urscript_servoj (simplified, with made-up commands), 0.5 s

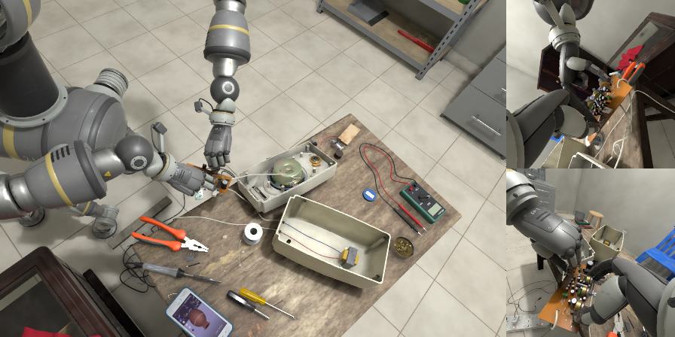R joints 24 44 -19 124 15 -54 61, 567 -201 134, 8 34 -94, 98 -21 1, 59, tips 12 5 105, 21 77 105, 5 76 106, -8 36 48, -18 34 43. L joints 109 12 -120 85 -5 1 57, 609 -154 126, 23 -33 -91, 17 94 -30, 0, tips 13 -34 105, 14 -46 105, 5 -38 53, -8 -36 47, -18 -35 43. Torso joints 100. Camera 669 -588 853, 4 53 -85, 98 13 12
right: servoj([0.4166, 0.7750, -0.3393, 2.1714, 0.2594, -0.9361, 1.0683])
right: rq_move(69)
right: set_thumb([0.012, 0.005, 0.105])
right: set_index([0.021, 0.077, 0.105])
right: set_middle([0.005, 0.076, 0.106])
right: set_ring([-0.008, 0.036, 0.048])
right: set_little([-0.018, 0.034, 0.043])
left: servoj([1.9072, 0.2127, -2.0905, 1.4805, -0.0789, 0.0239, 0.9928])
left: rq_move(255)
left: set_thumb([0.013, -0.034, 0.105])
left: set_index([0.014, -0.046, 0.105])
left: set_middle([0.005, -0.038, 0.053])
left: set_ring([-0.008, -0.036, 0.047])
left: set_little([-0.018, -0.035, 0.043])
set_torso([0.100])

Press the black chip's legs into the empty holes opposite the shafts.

right: servoj([0.4154, 0.7757, -0.3382, 2.1728, 0.2594, -0.9351, 1.0691])
right: rq_move(116)
right: set_thumb([0.015, 0.038, 0.098])
right: set_index([0.019, 0.060, 0.104])
right: set_middle([0.005, 0.059, 0.103])
right: set_ring([-0.008, 0.035, 0.048])
left: servoj([1.9024, 0.2098, -2.0895, 1.4761, -0.0799, 0.0235, 0.9911])
left: set_thumb([0.015, -0.046, 0.101])
left: set_index([0.016, -0.035, 0.101])
